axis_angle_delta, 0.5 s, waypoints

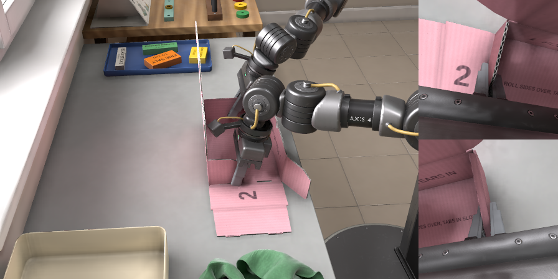R 464 -116 37, 49 -3 -87, -5 -100 0, 8. L 490 122 17, 26 -1 -97, -5 -100 0, 3. Base. Camera 632 1035 775, -8 -81 -58, -99 11 -3

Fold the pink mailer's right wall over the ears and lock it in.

right position: 0.9 0.0 -3.0; rotation: -0.08 -0.99 -0.09 3.8
left position: -0.1 0.1 -1.6; rotation: 0.22 0.82 -0.52 0.9; gripper: 0.3
base: 0.0 0.0 0.0
